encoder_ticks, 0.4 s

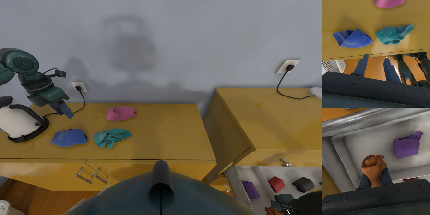R joints 32 86 -109 91 67 -14 -65, 139 -529 100, 1 -1 -100, 100 -1 1, 20. L joints 82 74 -72 104 91 -101 10, 418 393 479, 0 0 -100, -33 -94 0, 40. Torso joints 427. Base. Head 0 43. Camera 112 0 797, 73 0 -68, 0 -100 0
2417,3022,809,3088,2811,1884,1312,20,2980,2893,1233,3236,3078,903,2165,40,427,0,0,2048,2047,2538

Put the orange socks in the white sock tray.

2405,3001,807,3067,2798,1896,1332,18,2980,2893,1233,3236,3078,903,2166,40,427,0,0,2048,2048,2538
